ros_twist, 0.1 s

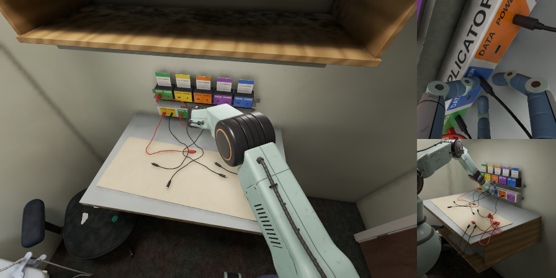R 720 329 909, 72 -4 -69, -69 2 -72, 28, tips 0 -20 145, 22 5 141, -23 7 143. Base. Head 8 50. Camera 45 221 1554, 64 9 -76, 14 -99 0

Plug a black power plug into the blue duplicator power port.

twist: {linear: {x: -0.019, y: 0.000, z: 0.012}, angular: {x: 0.00, y: 0.00, z: 0.00}}
gripper: {position: 0.029}
thumb: {thumb_x: 0.000, thumb_y: 0.089, thumb_z: -0.029}
index: {index_x: -0.026, index_y: 0.020, index_z: 0.021}
middle: {middle_x: 0.029, middle_y: 0.015, middle_z: 0.015}
cmd_vel: {linear: {x: 0.000, y: 0.000}, angular: {z: 0.00}}
head: {pan: 0.00, tilt: 0.00}
